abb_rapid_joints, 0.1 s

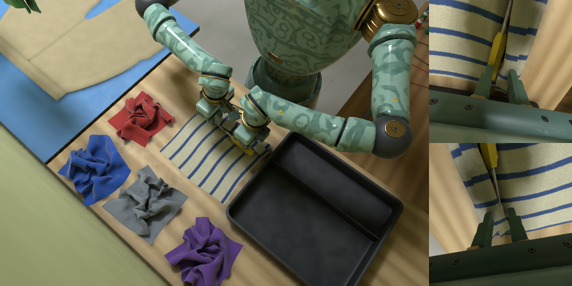R joints 93 13 -88 96 115 -109 28, 476 1 41, 0 2 -100, 100 -1 0, 26. L joints 100 35 -97 111 115 -100 17, 472 130 41, 0 1 -100, -100 1 0, 25. Torso joints 214. Base. Camera 856 304 933, -32 -26 -91, -65 76 1
T_ROB_R: MoveAbsJ [93.2,13.2,-88.4,96.0,114.7,-108.5,28.0], vmax, fine, tool0;
T_ROB_R: g_MoveTo 25.7;
T_ROB_L: MoveAbsJ [100.5,35.3,-97.2,111.1,114.7,-99.7,16.6], vmax, fine, tool0;
T_ROB_L: g_MoveTo 25.3;
Set_torso [213.7];
Set_base [0.0,0.0,0.0];

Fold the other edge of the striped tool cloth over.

T_ROB_R: MoveAbsJ [93.1,13.2,-88.4,95.9,114.6,-108.5,27.9], vmax, fine, tool0;
T_ROB_L: MoveAbsJ [100.3,35.3,-97.2,111.1,114.4,-99.6,16.6], vmax, fine, tool0;
Set_base [0.1,0.0,0.0];
